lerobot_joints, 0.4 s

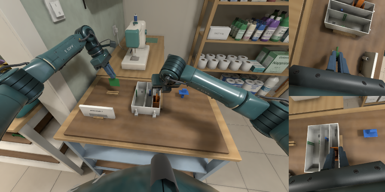R joints 69 19 -69 96 -138 88 59, 555 -22 917, 54 9 -83, 17 -99 0, 13. L joints 78 31 -61 52 -90 94 -71, 611 233 933, 1 -39 -92, -100 -1 0, 7. Torso joints 345. Base. Head 7 43. Camera 111 10 1278, 72 8 -69, 11 -99 0
{"right_j1.pos": 69.0, "right_j2.pos": 18.9, "right_j3.pos": -69.5, "right_j4.pos": 96.5, "right_j5.pos": -138.0, "right_j6.pos": 88.0, "right_j7.pos": 58.5, "right_grip.pos": 12, "left_j1.pos": 78.3, "left_j2.pos": 31.4, "left_j3.pos": -61.1, "left_j4.pos": 51.8, "left_j5.pos": -90.1, "left_j6.pos": 93.9, "left_j7.pos": -71.2, "left_grip.pos": 6, "t1.pos": 345.3, "forward.pos": 0.0, "left.pos": 0.0, "turn_left.pos": 0.0, "pan.pos": 6.6, "tilt.pos": 43.3}

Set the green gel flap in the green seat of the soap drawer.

{"right_j1.pos": 67.9, "right_j2.pos": 31.9, "right_j3.pos": -65.6, "right_j4.pos": 93.3, "right_j5.pos": -119.3, "right_j6.pos": 69.9, "right_j7.pos": 19.9, "right_grip.pos": 36, "left_j1.pos": 81.0, "left_j2.pos": 23.7, "left_j3.pos": -62.2, "left_j4.pos": 55.5, "left_j5.pos": -90.6, "left_j6.pos": 93.4, "left_j7.pos": -60.0, "left_grip.pos": 0, "t1.pos": 345.3, "forward.pos": -0.2, "left.pos": 0.2, "turn_left.pos": 0.0, "pan.pos": 6.5, "tilt.pos": 43.3}
